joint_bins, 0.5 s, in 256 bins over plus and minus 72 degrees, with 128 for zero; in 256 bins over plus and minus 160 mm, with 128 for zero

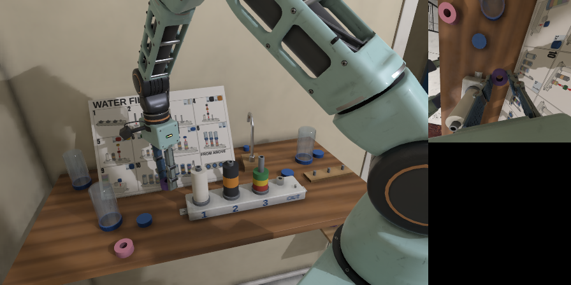R joints -16 42 -17 95 16 45 -96, 557 34 934, 0 0 -100, 100 -3 0, 38. Torso joints 414. Base. Camera 0 335 1367, 67 -58 -47, -68 -74 -5

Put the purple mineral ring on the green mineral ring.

137 110 121 138 125 136 114 60 128 128 128 128
